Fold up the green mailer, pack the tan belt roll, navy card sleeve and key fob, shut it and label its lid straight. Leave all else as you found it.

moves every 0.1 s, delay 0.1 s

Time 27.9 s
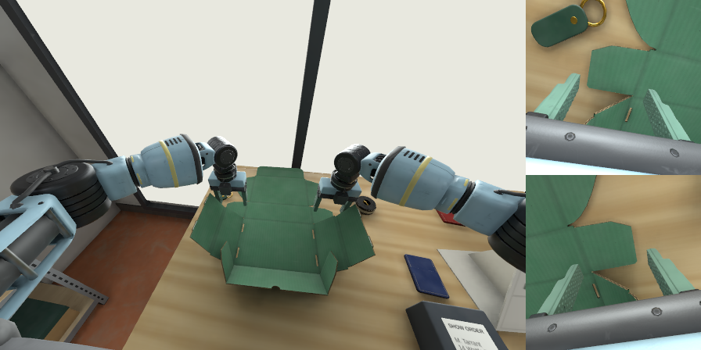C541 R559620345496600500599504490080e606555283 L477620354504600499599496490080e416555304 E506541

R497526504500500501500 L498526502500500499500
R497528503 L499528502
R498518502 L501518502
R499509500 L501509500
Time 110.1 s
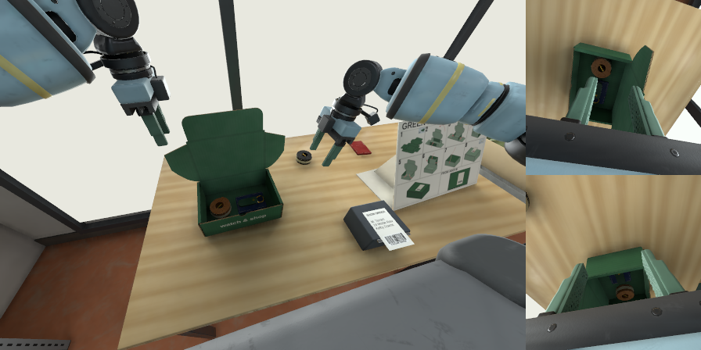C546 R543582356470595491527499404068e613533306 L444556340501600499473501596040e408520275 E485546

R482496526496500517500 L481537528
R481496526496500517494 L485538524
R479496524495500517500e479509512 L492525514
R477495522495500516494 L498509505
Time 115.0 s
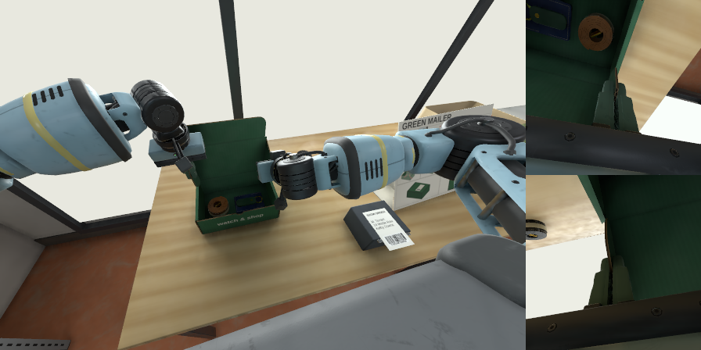C546 R508591352478548585403500475002e595548315 L454588336493597525405501470002e399534272 E485546

R505518486523501507500e496533497 L504518484524499508500
R504519488523501507500e493534496 L504520486524500508500
R503520490523501507500e490534495 L503521489524500508500
R503520491521500506500e488532495 L503520491522499507500
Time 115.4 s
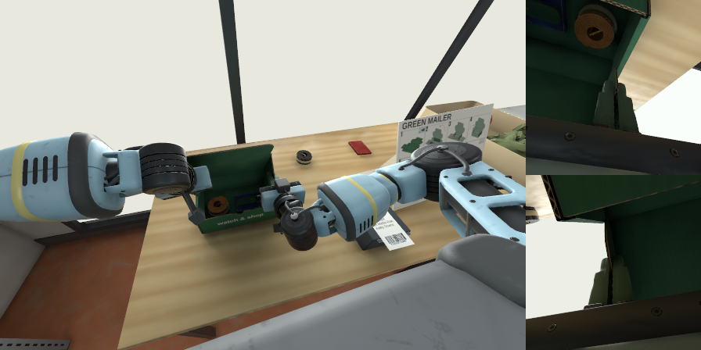C546 R509598347475512596403498475002e592563314 L456597329484580558404502471002e394538269 E485546

R502513494513500504500 L502513495514499504500
hold
hold
hold
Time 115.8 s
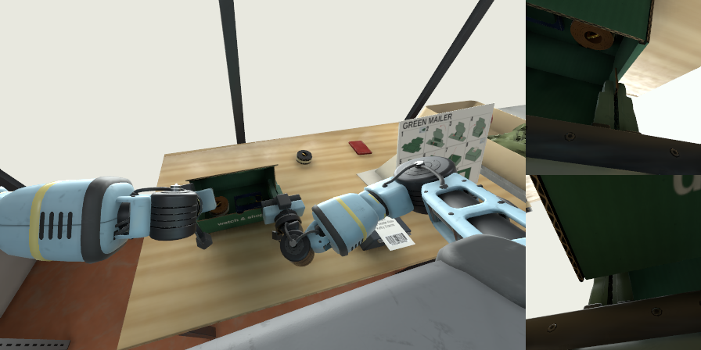C546 R510601345475499597403498475002e590567313 L457599327482572567404503471002e395541269 E485546

L500499501500500501514
hold
hold
R501502500 L500500501500499500500
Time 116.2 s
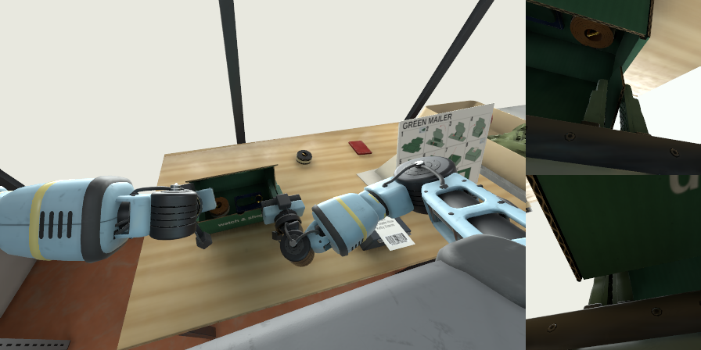C546 R510601345475499597403498475002e590567313 L457599327482572567404502471016e395541269 E485546

L500497498
L500484485e495488496
L497472474500501500500e490480491
L488477478497506502500
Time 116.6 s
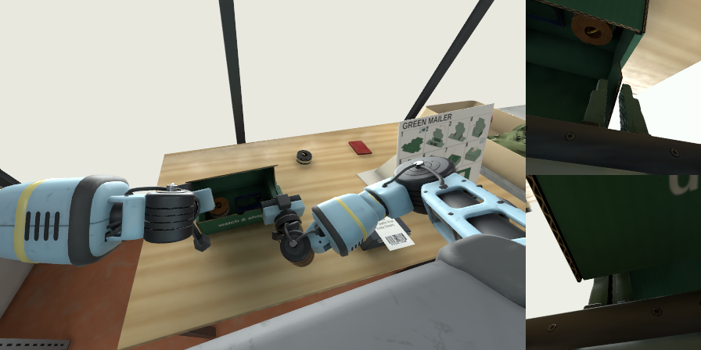C546 R510601345475499597403498475002e590568313 L457595323481572567404503471016e394540269 E485546

L478490489494511504500
L475495497492514504500
L478495499492516504500
L484489502492517504500
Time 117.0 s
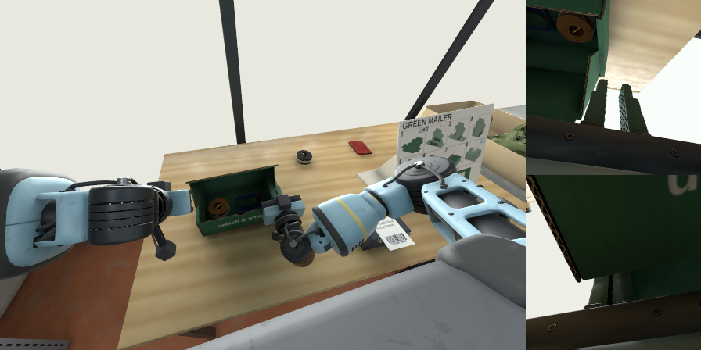C546 R510601345475499597403498475002e590567313 L447589319490577563401495491016e382532256 E485546

L489483505492517505505
L494479507492516505500e496481490
L497479508491516505506e499480495
Re500499500 L499479508491517505500e502483497
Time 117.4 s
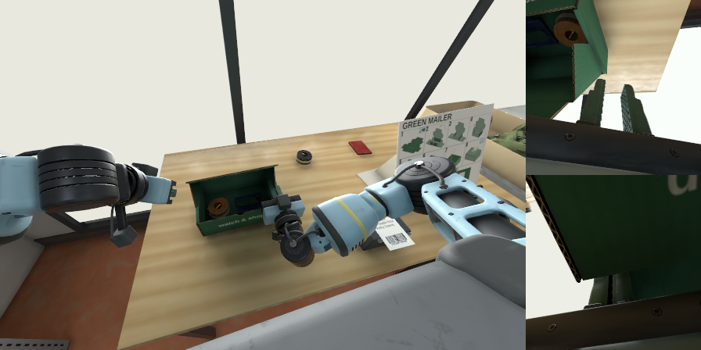C546 R510601345474499597403498474002e590567313 L444581321499584554402488516027e379525251 E485546

L499478508492517504506e504485499
L498479507492517504500
L498478508492517505505
L498478508492517505500
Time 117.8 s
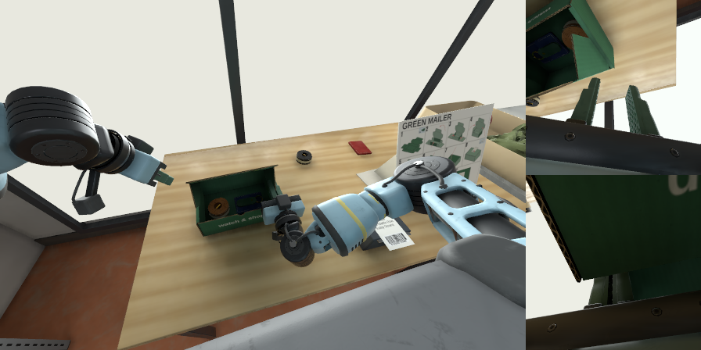C546 R510601345474499597403498474002e590567313 L443573324505589544409486539038e380520251 E485546

L499478507492516505506
L500479507492516505500
L503480508492517505506
L510485509492517505500
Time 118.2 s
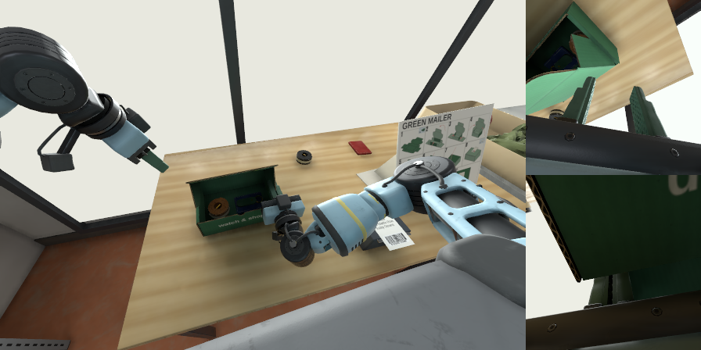C546 R510601345474499597403498474002e590567313 L443564327508595532422486561050e384517254 E485546

L517491509492517505506
L521495508492517505500
L522497507492516505506e528493521
L522497506492516505500
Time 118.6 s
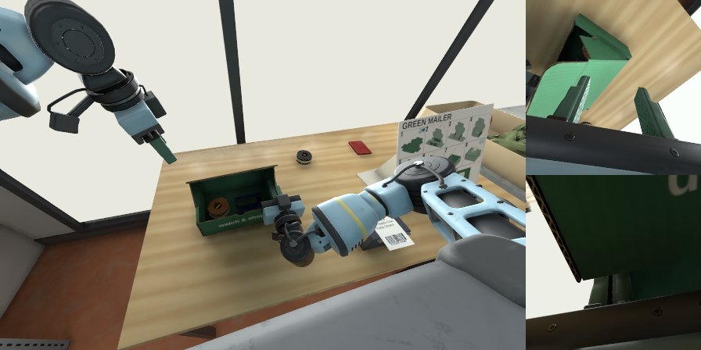C546 R510601345474499597403498474002e590567313 L450560331507598518442490580062e393514263 E485546

L523497506492516505506
L523498507492516504500
L524498508493516504500
L530499510495512503500
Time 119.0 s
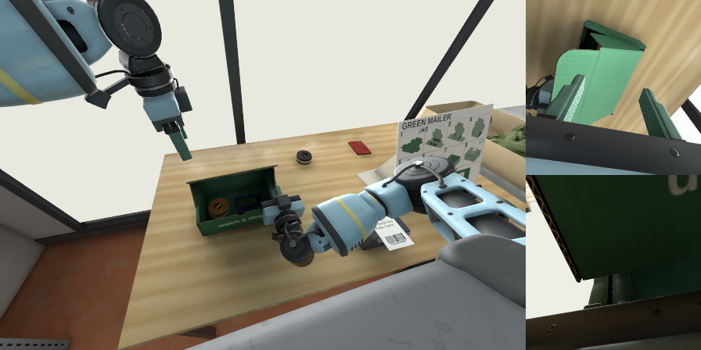C546 R510601345474499597403498474002e589567313 L460559334503600505463497593068e407513272 E485546

L539500512497507502500
L546503514498503502500e549501516
L547505514e549501512
L531504509
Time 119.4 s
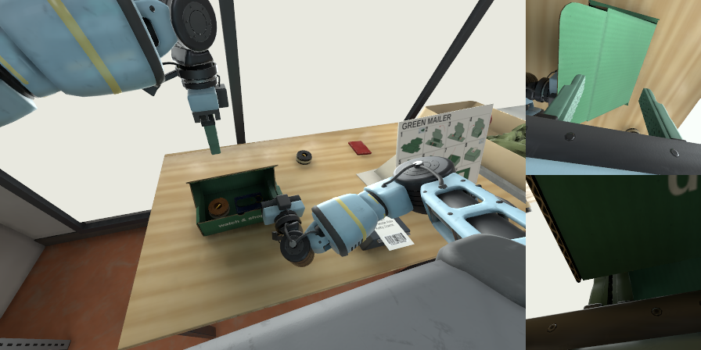C546 R510601345475499597403498475002e589567313 L477559339500600499473501596068e425514280 E485546

hold
L499499501501500499500
L499500500
hold
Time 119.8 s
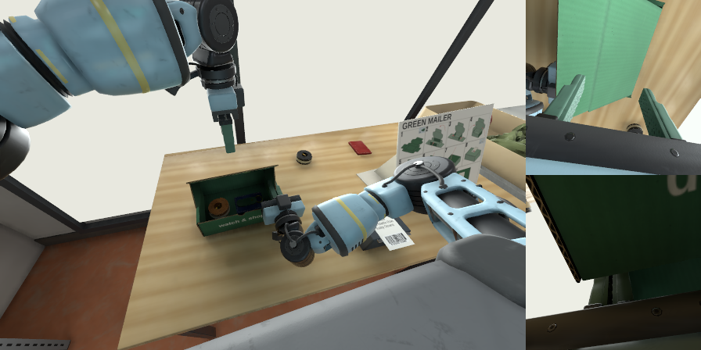C546 R510601345475499597403498475002e590567313 L482560340500600500473500596068e433514281 E485546

L501502500
L501512498
L501523495
L502527490
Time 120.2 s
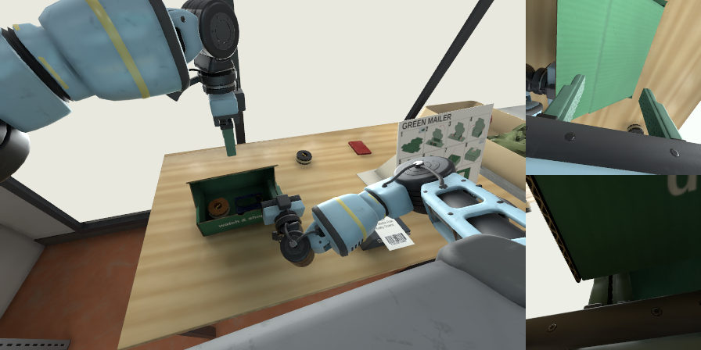C546 R510601345474499597403498474002e589567313 L483563339500600500473500596068e432515282 E485546

L504526487499500500509
L504526487496500499500e494510502
L503528489493500498513
L502530491493500498500
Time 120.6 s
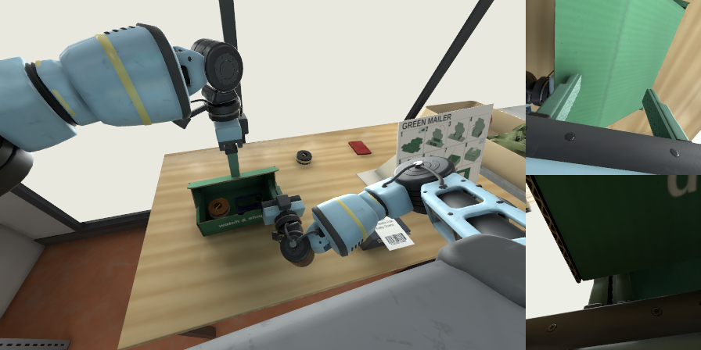C546 R510602345474498597403498474002e589568313 L484576334502600495472505596085e428521283 E485546

L502532493493500499500
L500531501
L498529507500501500486
L497522510508500502500e496505500
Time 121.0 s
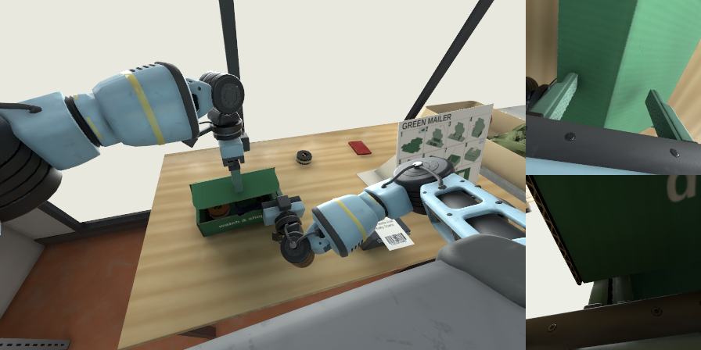C546 R510602345474499597403498474002e589568313 L485587333504599488473512595077e429529284 E485546

L496513510515500504478e490494497
L497508510518500505500e490489496
L497507508516500505500
L497505506510500504500
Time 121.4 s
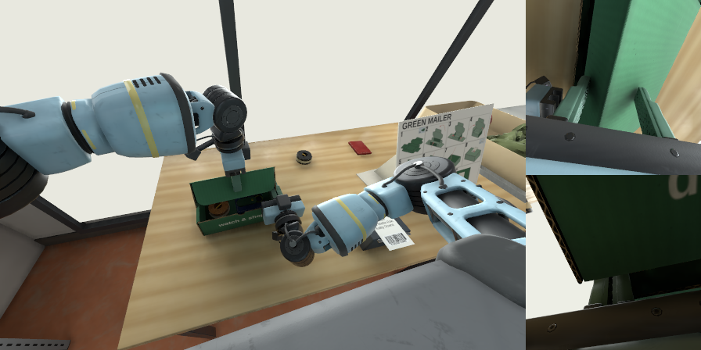C546 R510602346475500597403498475002e590567313 L484591337498599510473489596056e425526283 E485546

hold
L499501503
L499501503501500500500
hold
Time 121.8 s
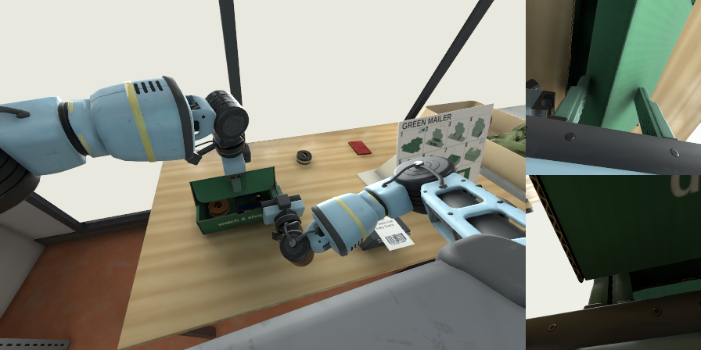C546 R510601346475500597403498475002e589567313 L483592337496599513473486595056e425526283 E485546

hold
R500500500500500501516
hold
hold
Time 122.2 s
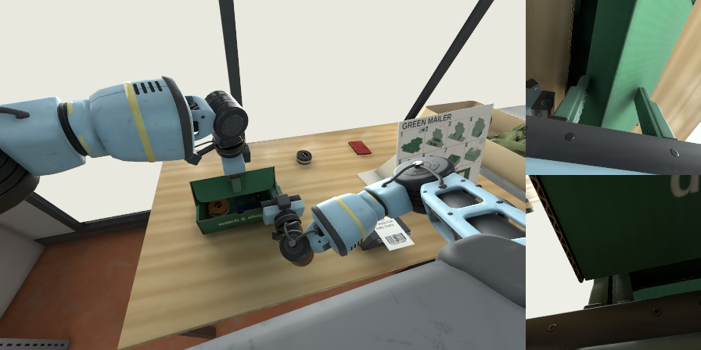C546 R510601346476500597403498476009e589567313 L483592337496599514473486595056e425526283 E485546

hold
R501500497
R504501483
R510500468e512518489
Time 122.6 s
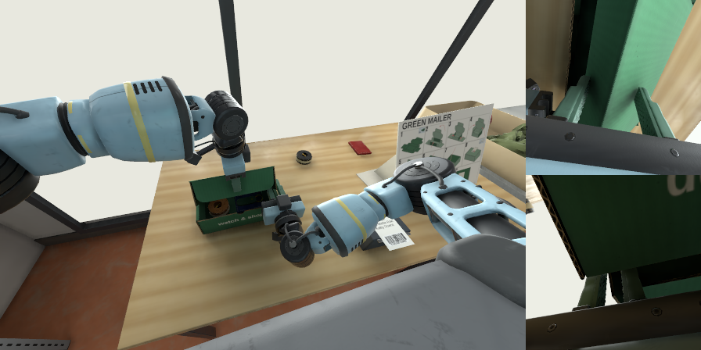C546 R510601344475500597403498475018e590568313 L483592337496599514473486595056e425526283 E485546

R519496469e526520483
R528491479e534508483 L500501500502500501495
R533486493e538491487 L500506498507500503500
R536483505e541479487 L501511496513499504493
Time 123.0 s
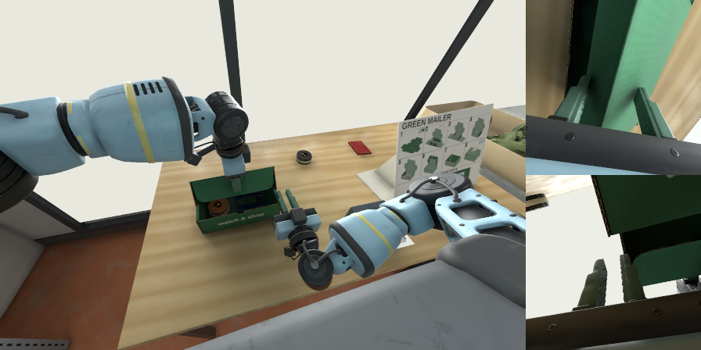C546 R519599333475500597403497475018e599574307 L483592337495599516473483595052e425526283 E485546

R538483511500500500500e543474484 L501514495515499504500
R535484510e540475482 L501514495515500504500
R522490506 L501514495513500504500
L501514495510500503504
